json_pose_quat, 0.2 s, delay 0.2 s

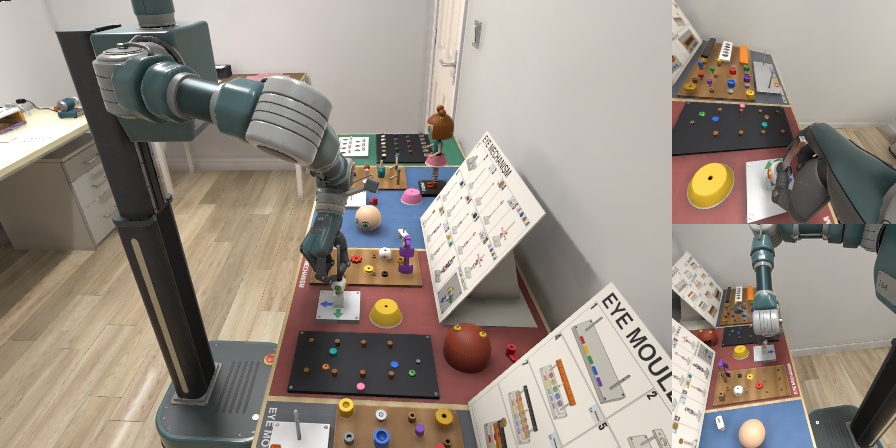R 406 -201 72, 27 -16 -95, -53 -85 0, 4, tips 17 33 106, 18 59 106, 6 45 62, -10 43 56, -22 42 51. Base. Camera 473 -872 615, -8 85 -52, 100 8 -4
{"arm": {"position": [0.406, -0.201, 0.072], "rotation": [0.043, 0.949, -0.271, 0.154], "gripper": 0.004, "thumb": [0.017, 0.033, 0.106], "index": [0.018, 0.059, 0.106], "middle": [0.006, 0.045, 0.062], "ring": [-0.010, 0.043, 0.056], "little": [-0.022, 0.042, 0.051]}, "base": [0.000, 0.000, 0.000]}

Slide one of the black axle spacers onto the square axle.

{"arm": {"position": [0.406, -0.200, 0.069], "rotation": [0.042, 0.950, -0.271, 0.152], "gripper": 0.006, "thumb": [0.017, 0.032, 0.106], "index": [0.018, 0.060, 0.106], "ring": [-0.010, 0.042, 0.056], "little": [-0.022, 0.042, 0.050]}}
